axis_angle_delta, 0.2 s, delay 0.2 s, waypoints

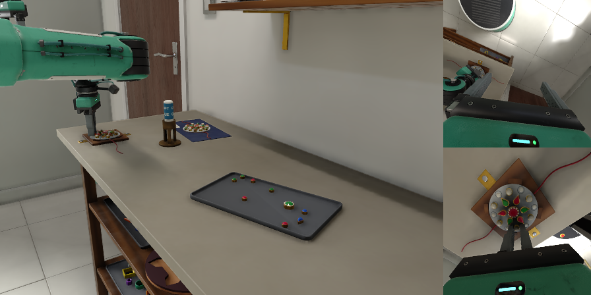R 544 185 824, 0 -1 -100, -70 -71 1, 14. L 426 391 1112, 0 0 -100, 0 100 0, 110. Base. Camera -57 -948 1174, 70 64 -32, 67 -74 0

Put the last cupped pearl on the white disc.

right position: -0.1 -1.4 2.0; rotation: 0.36 -0.39 0.85 0.7; gripper: 1.4
left position: 0.0 0.0 0.0; rotation: 0.74 -0.67 0.03 0.1
base: 0.0 0.0 0.0
